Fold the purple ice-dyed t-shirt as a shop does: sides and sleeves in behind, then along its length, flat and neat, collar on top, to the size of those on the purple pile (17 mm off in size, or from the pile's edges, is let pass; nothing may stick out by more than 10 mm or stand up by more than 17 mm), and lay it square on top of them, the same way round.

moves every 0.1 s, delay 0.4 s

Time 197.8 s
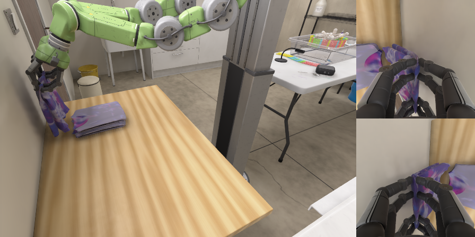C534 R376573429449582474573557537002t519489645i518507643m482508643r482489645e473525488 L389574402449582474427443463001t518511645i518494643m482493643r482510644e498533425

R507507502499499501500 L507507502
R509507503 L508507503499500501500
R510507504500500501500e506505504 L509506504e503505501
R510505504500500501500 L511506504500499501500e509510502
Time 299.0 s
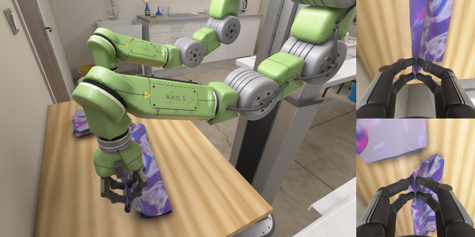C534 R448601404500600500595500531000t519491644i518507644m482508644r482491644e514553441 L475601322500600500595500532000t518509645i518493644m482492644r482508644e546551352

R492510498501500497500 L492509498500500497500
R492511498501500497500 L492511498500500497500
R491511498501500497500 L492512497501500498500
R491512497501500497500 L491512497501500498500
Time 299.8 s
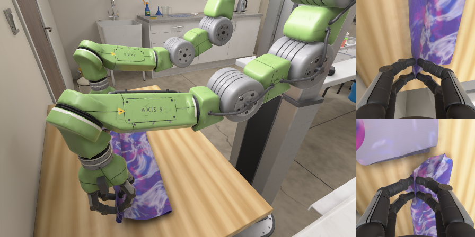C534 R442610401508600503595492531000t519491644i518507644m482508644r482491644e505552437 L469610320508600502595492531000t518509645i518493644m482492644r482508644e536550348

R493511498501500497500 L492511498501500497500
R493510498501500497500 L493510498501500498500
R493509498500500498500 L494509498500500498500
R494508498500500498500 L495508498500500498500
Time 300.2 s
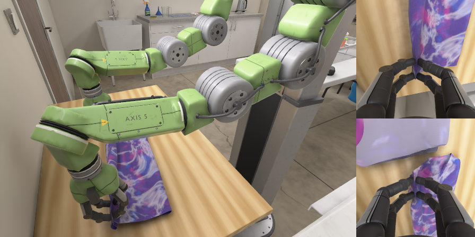C534 R438615400512599504594487531000t519491644i518507644m482508644r482492644e499551434 L465615318512599504594487531000t518509645i518493644m482492644r482508644e529548345

R496507499501500498500 L495507499501500498500
R496505500501500498500 L496506499501500498500r500466478
R498503500
hold
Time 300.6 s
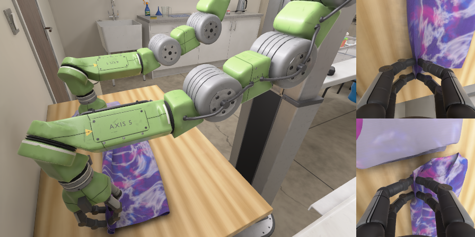C534 R435620399517598506594482531000t519491644i518507644m482508644r482492644e492548431 L462620317517598506593482531000t518509645i518493644m482492644r482508644e522546343

Lt501477486
hold
hold
hold
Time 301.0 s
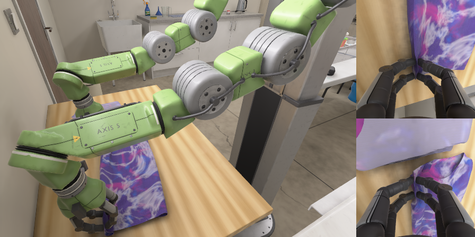C534 R433622398520598507593479530000t519491644i518507644m482508644r482492644e488546429 L460623316520598507593479531000t518509645i518493644m482492644r482508645e518543341

hold
hold
hold
Li500532479
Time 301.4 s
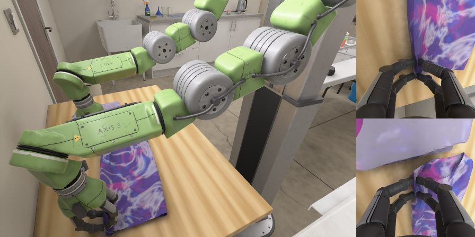C534 R433622398519598507593480530000t519491644i518507644m482508644r482492644e488546429 L460622316519598507593480531000t518509645i518493644m482492644r482508645e518543341

Rt500518491i500474485m500473484r500527485 Lt501481489i500527484m500528483r500471483
Rt500507497i500489495m500488494r500512495 Lt501492496i500512494m500513494r500487494
Rt500496502i500505502m500504501r500497502 Lt500504501i500495501m500496501r500503501
Rt500493503i500510503m500508503r500493503 Lt500507502i500491503m500492502r500508502
Rt500492502i500511503m500510502r500491502 Lt500507502i500489503m500491502r500509502
Rt500495501m500507502r500493502 Li500492502
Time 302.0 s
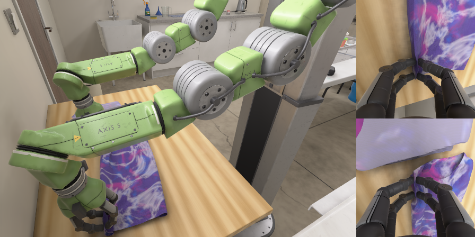C534 R433622398519598507593480530000t519491644i518507644m482508644r482491644e488546429 L460622316519598507593480531000t518509645i518493644m482492644r482508645e518543341

Ri500503501m500503501r500497501 Lt500501500i500497501m500497501r500503501
Ri500501500m500501500r500499500 Lt500501500i500499500m500499500r500501500
Rt500498500i500502500m500502500r500498500 Lt500502500i500498500m500497500r500502500
Lm500498500
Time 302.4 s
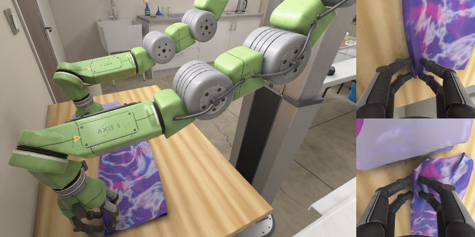C534 R433622398519598507593480530015t519484647i518515646m482515646r482485646e488546429 L460622316519598507593479531016t518516647i518485647m482485646r482515646e518543341

Rr500498500
L501499501
Rt500497500i500503500m500504500r500497500 Lt500503500i500497500m500496500r500503500
R501499500r500497500 L500499501r500503500
Rt500497500 Lm500497500
L501498500
R501499501
hold
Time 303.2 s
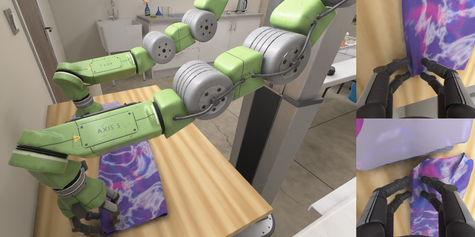C534 R433622398519598507593480530022t519481647i518519647m482519647r482481647e488546429 L460622316519598507593479531023t518519647i518480647m482481647r482519647e518543341

R501498501t500497500i500504500m500503500r500497500 Lt500504500i500497500m500497500r500503500
R501497501t500499500i500501500m500500499r500499500 L501497501t500501500i500500499m500500499r500501500
R502495501t500495500i500506500m500505500r500494500 L502495501t500505500i500495500m500495500r500505500
R502493501t500499500i500501500m500501500r500499500 L502493501t500500499i500499500m500499500r500501500
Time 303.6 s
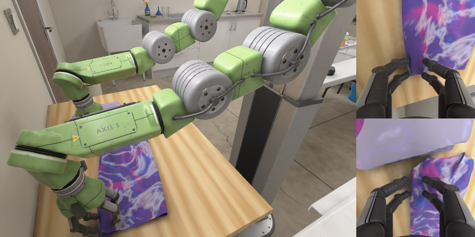C534 R432622398519598507593480530027t519478647i518522647m482522647r482478647e488546429 L460622316519598507593479531027t518521647i518478647m482478647r482522647e518543341

R503490501t500495500i500506500m500506500r500494500 L503490501t500506500i500494500m500494501r500506500
R503488502t500499500i500500499m500501500r500499500 L503488502t500501500i500499500m500499500r500501500
R505487502t500494500i500506500m500506500r500494500 L505487502t500506500i500494500m500494500r500506500
R505486502t500499500i500501500m500501500r500499500 L505486502t500501500i500499500m500499500r500501500
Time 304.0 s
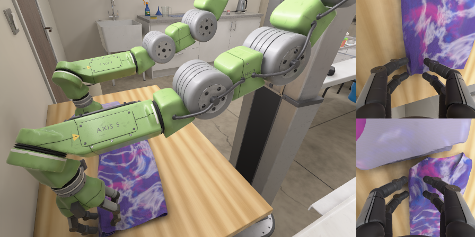C534 R433621398519598507593480530034t519475647i518525647m482524647r482475647e488545429 L460621316520598507593479531033t518525647i518476647m482476646r482524647e518543341

R507487503t500495500i500506500m500506500r500494500 L506487503t500506500i500494500m500494500r500506500
R507488503t500493500i500508500m500508500r500492500 L507488503t500508500i500492500m500492500r500508500
R506492502 L506491502
R503496501
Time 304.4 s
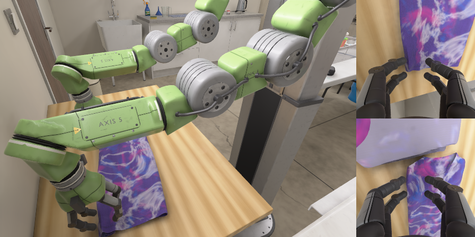C534 R434616398519598506593480530041t519471647i518528647m482528647r482471647e490545430 L461617317519598507593480531041t518529647i518472647m482472647r482528647e519543341

Lt500501500
L501500501
Rt500499500m500501500 Lt500501500i500499500m500499500r500501500
R502499501t500494500i500506500m500506500r500494500 L502499502500504500500t500506500i500493500m500493500r500507500
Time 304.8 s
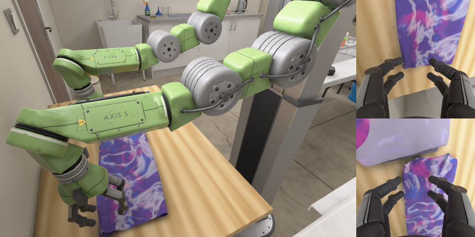C534 R436612399519598506593480530055t519464647i518536647m482536647r482464647e492545431 L463612317519598506593480531056t518536647i518465647m482465647r482535647e522542342

R503498501t500488500i500512500m500512500r500488500 L502498502501509501500t500512500i500488500m500488500r500512500
R504498502t500484500i500517500m500517500r500484500 L503498503502512502500t500516500i500483500m500483500r500517500
R504499502499500501500t500482500i500519500m500519500r500482500 L503498503503513502500t500518500i500481500m500482500r500518500
R503499501t500483500i500519500m500519500r500481500 L503499503503514502500t500518500i500481500m500481500r500519500
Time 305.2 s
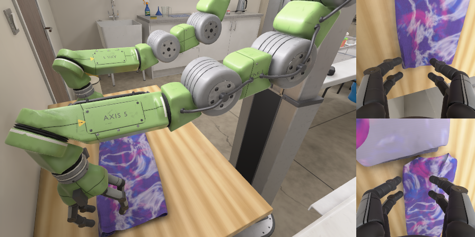C534 R436613399519598507593480530058t519463647i518537647m482537647r482463647e492545431 L463613317519598507593479530058t518537647i518463647m482463647r482537647e522542342

R503499501500500501500t500481499i500519499m500519499r500481499 L503499503502514502500t500516500i500481499m500481499r500519499
R503498501500500501500t500487500i500516499m500516499r500484499 L503499503502515501500t500513500i500484499m500484499r500516499
R504499501500500501500 L503499503502515501500
R504499501500500501500t500495500 L503499503502515502500t500506500
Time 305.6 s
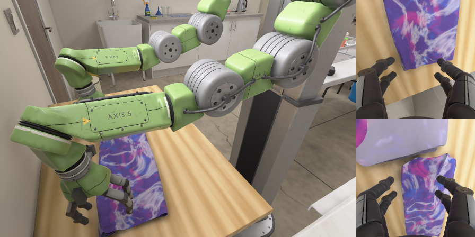C534 R437612399519598506593481531095t519444647i518555647m482555647r482445648e493546432 L463612318518598506597481513096t518556647i518445647m482445647r482555647e523543343

R505500501500500501500 L503499503502516502500e503507502
R504499501499500502500t500498499 L503499503503516502500
R504499501 L503499503503516502500
R504498501 L503498503502516502500
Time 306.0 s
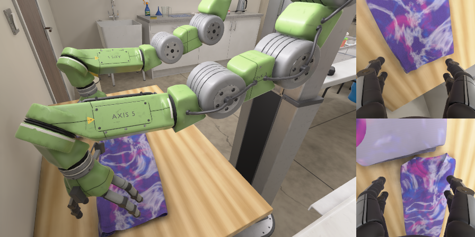C534 R438612400517598506593482531126t519428647i518574646m482574646r482427647e495547432 L464612319517598506598483492126t518572647i518426646m482426646r482574646e525545344

R504499501500500501500 L504500503502517502500
R504500502e503499501 L503500503502517502500
R504500502500500501500e503499502 L503499503502517502500
R505500501499500501500e504500502 L503499504502518502500
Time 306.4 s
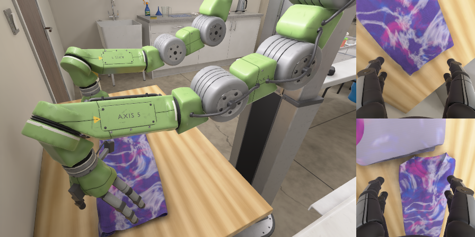C534 R439612400515599505594484531126t519426646i518574646m482574646r482426647e497549433 L465612320515599505594487468126t518575647i518426646m482426646r482574646e527548345

R504499501 L504500504502518501500
R504499501500500501500 L503499503502518502500
R504500501500500502500e501500500 L503500503502518502500e503509501
R505500501e505504502 L504500503502518502500e501506501
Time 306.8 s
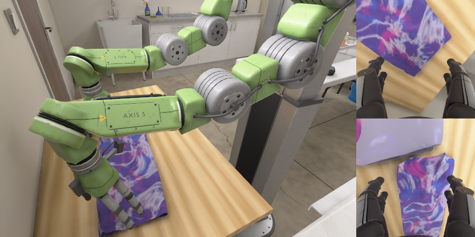C534 R440612400514599505594485531126t519426646i518574646m482574646r482426647e499549434 L466612321514599505584491446126t518575647i518426646m482426646r482574646e529549346

R505500502499501501500e502503501 L504499503502518502500e503506502
R504499502e503504502 L503499503502518502500e502502501
R504500502500500501500 L503500504502518502500
R504500501500500502500 L503500504501518502500
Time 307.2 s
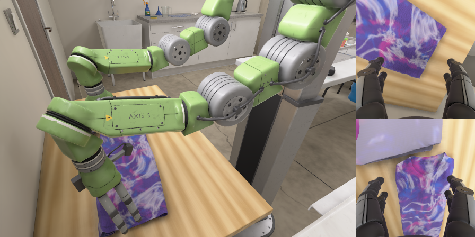C534 R441612400512599504594487531126t519426646i518574646m482574646r482426647e501549435 L467613322512599504567495426126t518575647i518426646m482426646r482574646e531552347

R504501501 L503500503501519502500
R505500501499500501500 L504501503501519501500
R504499501 L503500503502518502500
R504500501500500501500 L503500504502518502500
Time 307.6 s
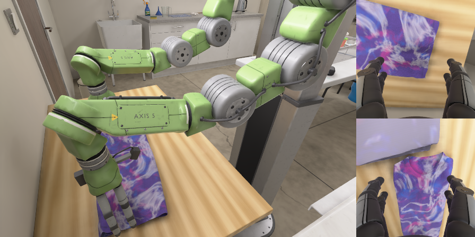C534 R443612401511599504595489530126t519426646i518574646m482574646r482426647e503551436 L468612324511599504545499411126t518575647i518426646m482426646r482574646e533554348

R504501501500500502500 L504500503501519502500
R504501501 L504501503501519501500
R505501502499500501500 L504501503501519501500
R504501501 L503500504501518502500
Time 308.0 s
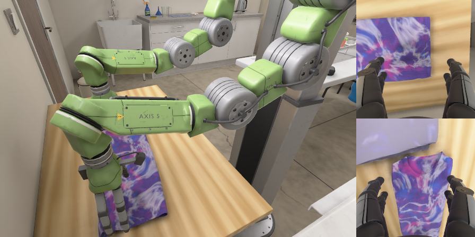C534 R444613401509600503595490530126t519426646i518574646m482574646r482426647e506553437 L469613325509600503519502402126t518575647i518426646m482426646r482574646e535556349

R504501501500500501500 L503501504501518502500
R504501501500500502500 L503501503501518502500
R504501501 L503501503500518501500
R504500501499500501500 L503501503500518501500
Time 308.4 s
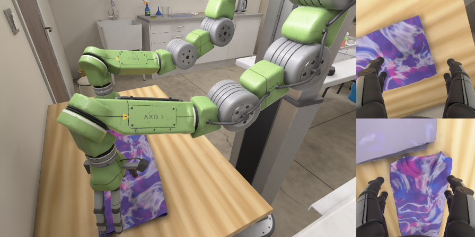C534 R445613401507600502595492530126t519426646i518574646m482574646r482426647e508554438 L470613326508600503492503400126t518575647i518426646m482426646r482574646e537558350

R504500501499500501500 L503501503500518502500
R504501502 L503501503501517502500
R504501501500500501500 L503501503501517501500
R504501501 L503501503500517501500
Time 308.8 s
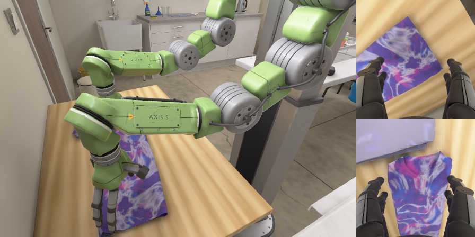C534 R447614401506600502595494530126t519426646i518574646m482574646r482426647e510555439 L471614327506600502466504406126t518575647i518426646m482426646r482574646e539560351

R504501501500500502500 L503501503500517501500
R504501501 L503501503500516501500
R504502501 L503500503500516502500
R504502501499501501500 L503501503500516502500
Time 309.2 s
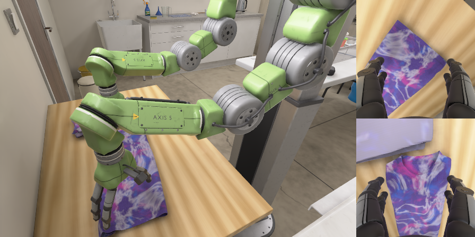C534 R448615402504600501595496530126t519426646i518574646m482574646r482426647e512556440 L471615328504600501444504418126t518575647i518426646m482426646r482574646e541562352

R504501501 L503501503500515501500
R504501501 L503501503500515501500
R503501501500500501500 L503501503500515501500
R503502501 L503502503500515501500
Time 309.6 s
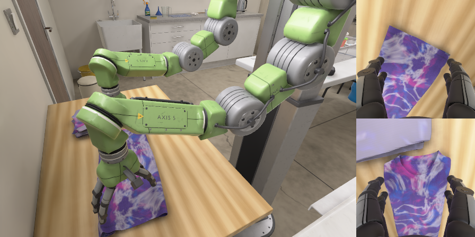C534 R449615402503600501595497530126t519426646i518574646m482574646r482426647e514557440 L472615329502600500425502433126t518575647i518426646m482426646r482574646e543563353

R503501501500500501500 L503501502500514501500
R504501501499500501500 L502501502500513501500
R504501501 L502501502500513501500
R503501501500500501500 L502501502500509501500
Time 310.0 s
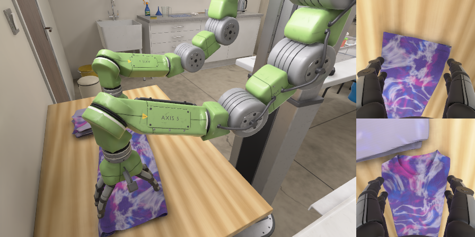C534 R450616402501600501596499530126t519426646i518574646m482574646r482426647e515558441 L473616330501600500413501451126t518575647i518426646m482426646r482574646e545565354

R501500501 L502500501500504500500
hold
hold
R501501500 L500501501
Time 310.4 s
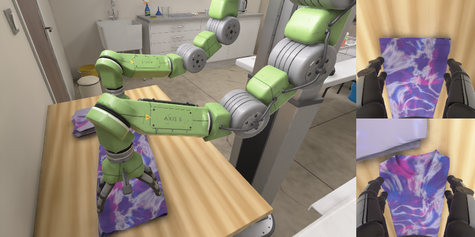C534 R451617402500600500596500530126t519426646i518574646m482574646r482426647e517559442 L474617331500600500405500469126t518575647i518426646m482426646r482574646e546566355

R501502501 L500502501
R501504501 L501503501
R500504500 L501504500
R500505500 L501505500
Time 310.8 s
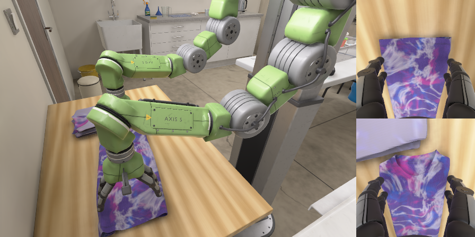C534 R451617402500600500596500530126t519426646i518574646m482574646r482426647e517559442 L474617331500600500405500470126t518575647i518426646m482426646r482574646e546566355

R501505500 L500505500
R501506501 L500505501
R501505500 L500506501
R501506501 L501506500
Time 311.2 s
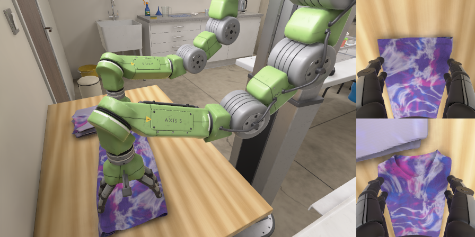C534 R451619402500600500596500530126t519426646i518574646m482574646r482426647e517560442 L474619331500600500405500470126t518575647i518426646m482426646r482574646e546567355

R501506501 L501506500
R500506501 L501506501
R500505500 L501506501
R500504500 L501505500
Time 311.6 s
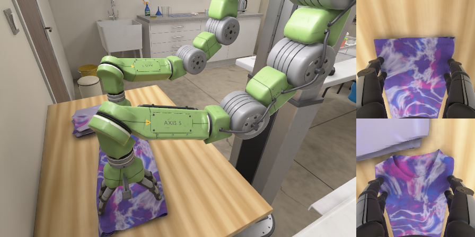C534 R451621402500600500596500530126t519426646i518574646m482574646r482426647e517561442 L473622331500600500405500470126t518575647i518426646m482426646r482574646e546567355

R501504500 L500504500
R501504500 L501504500t500499499
R501504500 L501503501
hold
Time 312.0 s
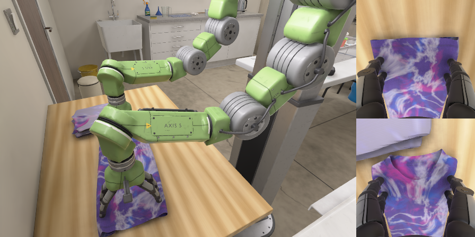C534 R451624402500600500596500529126t519426646i518574646m482574646r482426647e517561442 L473624331500600500405500470126t518575647i518426646m482426646r482574646e547568355

Rt500500501m500499501
L501500500
Ri500499501 Lt500500501i500501501
hold
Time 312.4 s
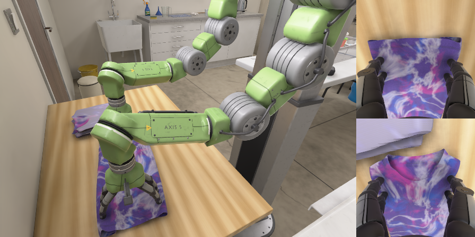C534 R451626402500600500596500530126t519426646i518575646m482575646r482426647e517562442 L473626331500600500405500470126t518574646i518426646m482426646r482574646e547568355

Rt499501500
hold
R500500500500499500500m500499500 L502500501t501499500
R500500499500498500500i500499500 L505500501500498500500
R500500498500496500500 L509500501500496500500
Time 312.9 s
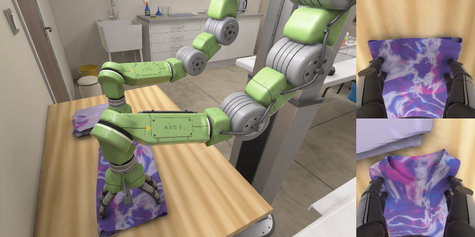C534 R451626402500600500596500530126t519426647i518575647m482574647r482426647e517562442 L473626331500600500405500470126t518575647i518426647m482426646r482574646e547568355

R499500497500495500500 L511500500500495500500
R499499497500495500500i500499500 L511500501500495500500
R499499497500495500500t501500499 L511500501500495500500i500500499
R499500496500495500500 L511500501500495500500
R499500496499495500500 L512500501500495500500
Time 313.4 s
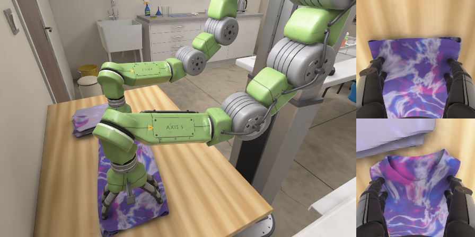C534 R451626402500600500595500532126t518426647i518574647m482574647r482426647e517562442 L475626331500600500405500468126t519574647i518426647m482426646r482574646e548569355

R499500496499494501500t500499500 L513500502500495500500t499500500
R499500496500494501500 L514500503500494500500i500499500m500500501
R499499496500494500500 L514500503500493500500
R498499495500494500500 L513500503500493500500
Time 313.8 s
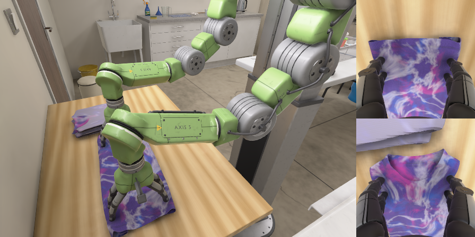C534 R450626400500600500592500539126t519426646i518573647m482574647r482426647e516561441 L479626331500600500408500461126t519574647i518427647m482426646r482574646e552569356

R498500495500493500500 L513500503500493500500
R498500495500493500500i500500501 L514500504500493500500
R498499495500493500500 L515500505500493500500
R499499495500492501500 L515500505500493500500
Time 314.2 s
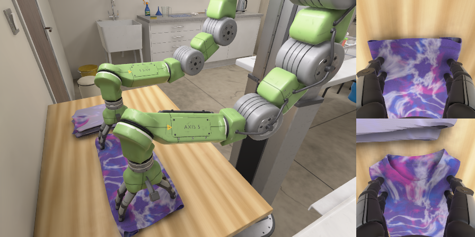C534 R449626398500600500589500546126t519425646i518574646m482574647r482426647e515561440 L485626332500600500412500453126t518574647i518426646m482426647r482574646e557570358

R499500494500492501500i500499500 L514500505500493500500
R498500494500492500500 L514500506500493500500
R497500494500492500500 L514500507500492500500m500500499
R498500494499492500500 L514500507500492500500
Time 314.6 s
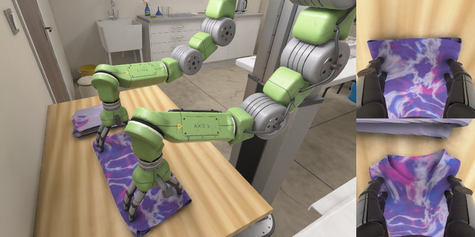C534 R448626396500600500584500555126t519425646i518575647m482574647r482426647e513560438 L490626334500600500417500444126t518574646i518426646m482426647r482574646e562571360

R499499495499494500500 L511500506500494500500
hold
R500500500 L502500501500499500500i500500501
hold
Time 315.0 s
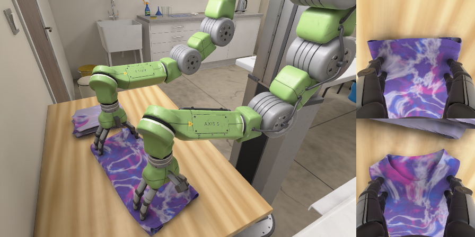C534 R447626393500600500576500564126t519425646i518574647m482574647r482426647e511559436 L496626336500600500423500436126t518574646i518426646m482426647r482574646e568571362

hold
Li500501500
Ri500499500 Lt501500500
hold
